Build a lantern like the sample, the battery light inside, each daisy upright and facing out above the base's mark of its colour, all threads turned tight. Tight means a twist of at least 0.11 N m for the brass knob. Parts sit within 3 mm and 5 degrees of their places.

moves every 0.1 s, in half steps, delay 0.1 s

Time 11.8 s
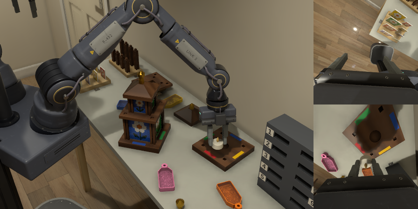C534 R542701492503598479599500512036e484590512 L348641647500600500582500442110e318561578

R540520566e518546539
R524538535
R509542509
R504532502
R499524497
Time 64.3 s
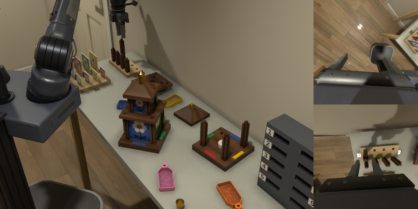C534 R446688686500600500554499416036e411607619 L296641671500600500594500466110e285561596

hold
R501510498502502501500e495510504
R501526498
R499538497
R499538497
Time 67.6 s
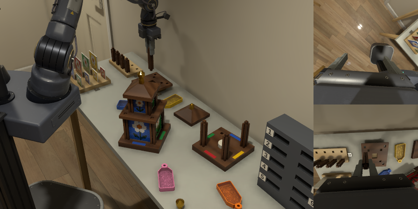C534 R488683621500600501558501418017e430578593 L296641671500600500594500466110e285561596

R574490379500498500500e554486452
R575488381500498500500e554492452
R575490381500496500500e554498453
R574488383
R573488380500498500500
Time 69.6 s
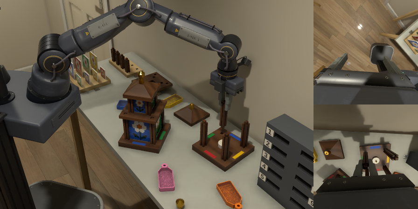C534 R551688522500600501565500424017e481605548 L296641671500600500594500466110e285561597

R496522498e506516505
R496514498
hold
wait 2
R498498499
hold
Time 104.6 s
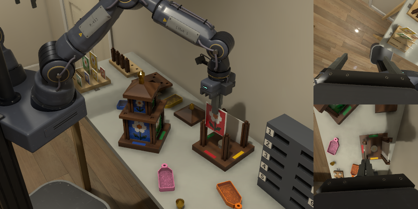C534 R539676496500600500577500564002e474585527 L339641678500600500582500443110e309561609

R498560499
R498562499e522532505
R497560501e521532507
R498550499e518526505
R498534499
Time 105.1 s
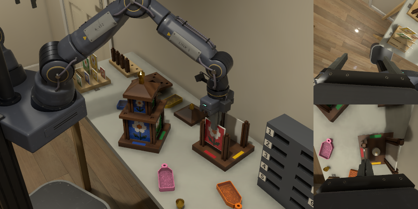C534 R540693496500600500577500564002e480593528 L339641678500600500582500443110e309561609

R496522498
R496514498
R497506501
R497502501
hold
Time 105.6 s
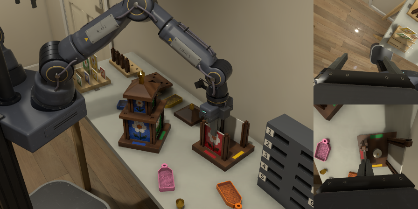C534 R539696496500600500577500564002e482595528 L339641678500600500582500443110e309561609

hold
R497500501500500500514
hold
hold
hold
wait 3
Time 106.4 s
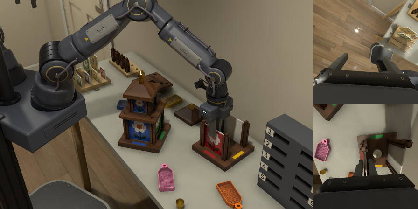C534 R539697497500600499577500564016e482595528 L339641678500600500582500443110e309561609

hold
hold
R498476499
R496450503500500500510
R488426519
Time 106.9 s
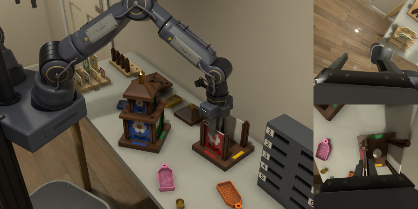C534 R539694496500600499577500564016e481594528 L339641678500600500582500443110e309561609

R474418541
R453434577e440432537
R435458604500502500500e433434546
R423474618502504501500e428438544
R420478619e428444535
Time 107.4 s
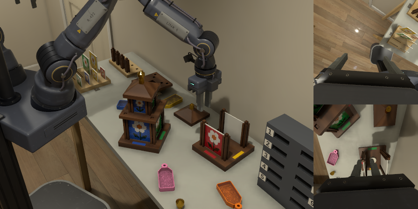C534 R529679514500600500577500564026e469579534 L339641678500600500582500443110e309561609

R418482615500502500500e429450528
R418484615500502500500e431456525
R415488616e432464523
R413490615502502501500e436470523
R411492609499504502500
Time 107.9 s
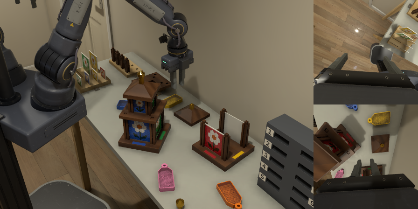C534 R508675544501600500578500562026e450567541 L339641678500600500582500443110e309561609

R409494610
R405496609500502500500
R405498609502502501500e442490533
R405500604502504501500e442496542
R404504603e442500546
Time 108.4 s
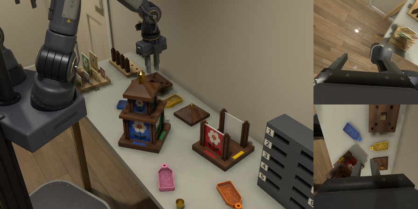C534 R485674572500600500580500560026e435562548 L339641678500600500582500443110e309561609

R403504600e443502545
R403506600502502501500e442506546
R398508600e438512549
R399510599502504501500
R399510599
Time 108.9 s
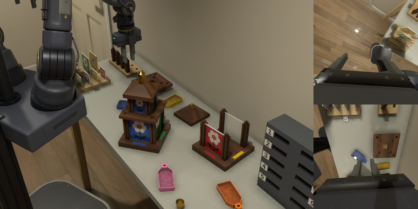C534 R460676598500600500581500558026e419563560 L339641678500600500582500443110e309561609

R400510597
R397510598500502500500e434530549
R396512595500504500500e431536550
R396512597e434542549
R401512595502502501500e443544545
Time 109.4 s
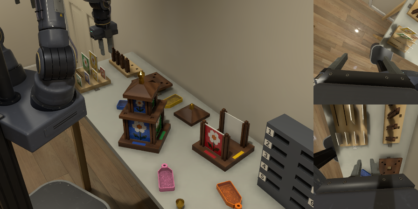C534 R431680626501600499583500555026e399571575 L338641678500600500582500443110e309561609

R398512596502502501500e443550545
R402512593e450552544
R411518584502502501500e458554541
R427528570e468556540
R456536540501502503500e482544531
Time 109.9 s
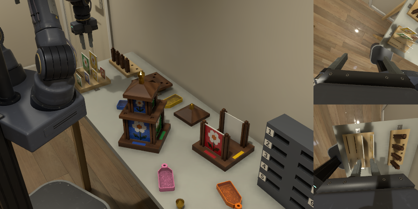C534 R409684648501600500584499554026e388582584 L338641678500600500582500443110e309561609

R482540518
R497536501
R501528498
R502514496
hold
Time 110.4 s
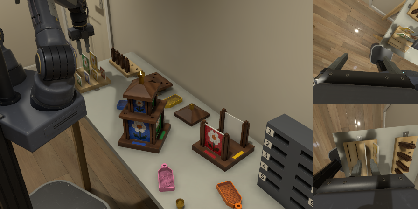C534 R405693652500600500585500553026e385590590 L338641678500600500582500443110e309561609

hold
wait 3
R504498497
hold
R502500496
hold
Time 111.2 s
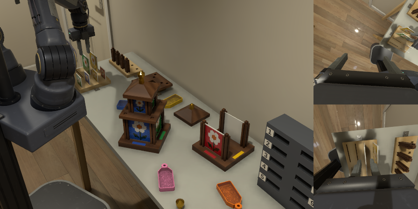C534 R405693652500600500584500554026e386590590 L338641678500600500582500443110e309561609

hold
R499514497
R499530497
R499538497
R501532498
R502520496
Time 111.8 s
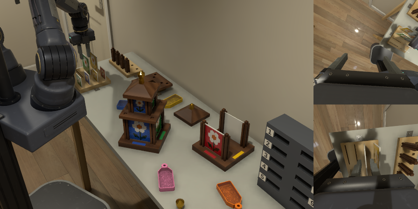C534 R405699652500600500584500554026e386593591 L338641678500600500582500443110e309561609

hold
hold
R499498497501500498474
hold
hold
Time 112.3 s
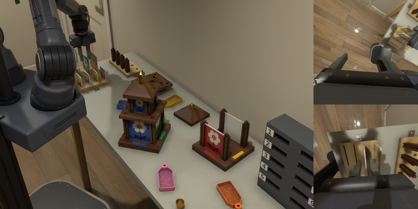C534 R405701652501600500584499554019e385594592 L338641678500600500582500443110e309561609

hold
hold
hold
hold
hold
R503474499
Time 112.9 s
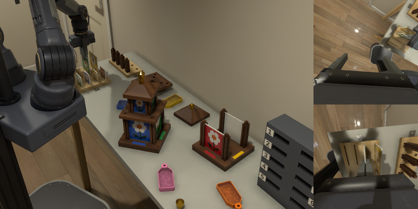C534 R404701651500600500584500554002e386594592 L338641678500600500582500443110e309561609

R505448498
R510412494503502499500e497456467
R515392483503504499500e498446456
R529378466500510500500e509434444
R552386444498516499500e521432439
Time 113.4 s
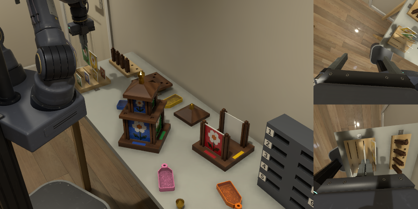C534 R408680649500600501586499551002e386582583 L338641678500600500582500443110e309561609

R576408423500522500500e529432436
R591436408500526500500e532440438
R598464398499530502500e535452446
R602482395498530499500
R606490391498532499500
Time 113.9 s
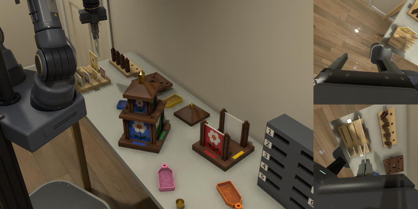C534 R427665629500600501595500532002e392570570 L338641678500600500582500443110e309561609

R605492394500532500500e544470460
R605492394500532500500e542476463
R605490393498530499500e544478464
R604490392498530499500e547482466
R602490395498530499500e549486471
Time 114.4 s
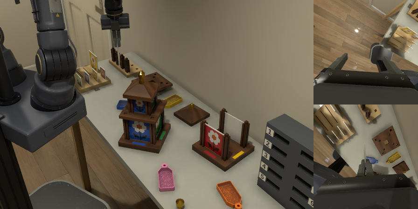C534 R454663602500600501600500506002e404562559 L338641678500600500582500443110e309561609

R605490393498532499500e551490475
R604490396499532497500e552494478
R602490395501530498500e555498481
R603490393500530500500e559500486
R605490393500532500500e565506489
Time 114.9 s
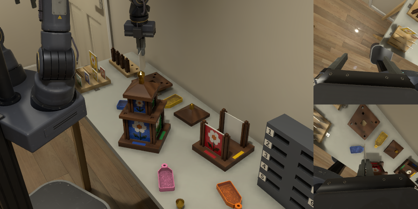C534 R483660573500600501597500475002e421559551 L339641678500600500582500443110e309561609

R605490394498532499500e567510492
R602490395499530497500e570516496
R603490393499530497500e576520497
R603490393500530500500e582528498
R601490397500530500500e586536500
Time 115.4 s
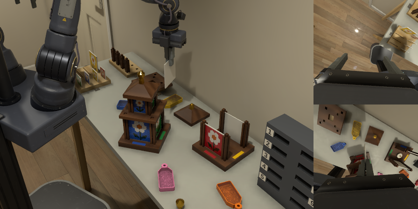C534 R509658546500600500587500450002e439564549 L339641678500600500582500443110e309561609

R602490395501532498500e590544497
R603490393499532497500
R598492398498530499500
R591496403500528500500
R573516421501522498500
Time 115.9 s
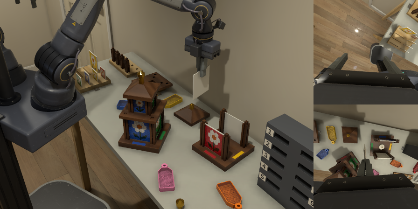C534 R532656523500600500572500431002e458574547 L339641678500600500582500443110e309561609

R547536448501516498500
R522540475e533534501
R505534491
R496528498
R496526498
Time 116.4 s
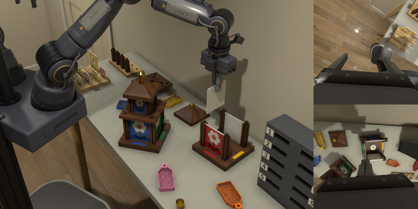C534 R541664514500600500565500424002e472585543 L339641678500600500582500443110e309560609

hold
R498504499
hold
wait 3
R496498500
hold
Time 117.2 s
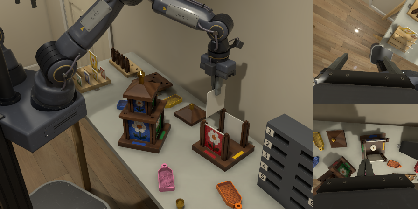C534 R541667514500600500565500424002e473586544 L339641678500600500582500443110e309560609

hold
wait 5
R496500500500502500500
R494504499
R496508498
R498510499
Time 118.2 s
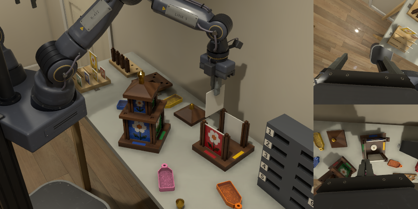C534 R541668514500600500564500424002e472585544 L339641678500600500582500443110e309560609

R498510499
R496508498
R496508498
R498510499
R500510500
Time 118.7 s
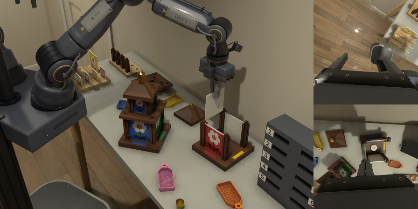C534 R540671514500600500564500424002e473586544 L339641678500600500582500443110e309560609

R498510499
R497510501
R497506501
R498502499
hold
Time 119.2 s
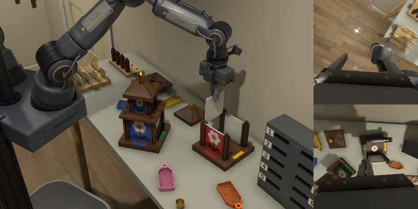C534 R541674514500600500564500424002e474587544 L339641678500600500582500443110e309560609

hold
hold
R498516499
R498538499
R498554499
R496562498e518530509
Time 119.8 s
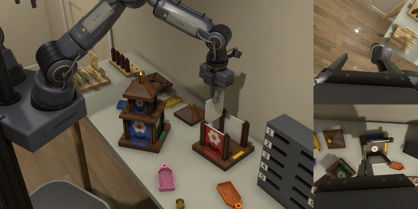C534 R541677514500600500564500424002e475589544 L339641678500600500582500443110e309560609

R498564499e520534510
R498562499e519534507
R498548499
R496536498
R498522499
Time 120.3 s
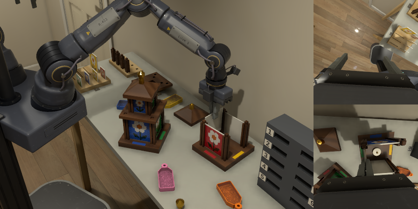C534 R541694514500600500564500424002e480597546 L339641678500600500582500443110e309561609

R498516499
hold
R498500499
hold
hold
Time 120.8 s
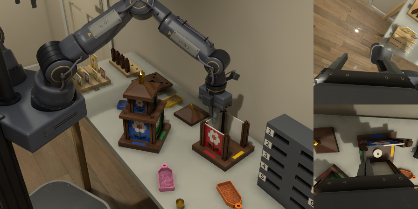C534 R541697514500600500564500424002e481599546 L339641678500600500582500443110e309561609

R498498499500502500514
hold
hold
hold
hold
hold
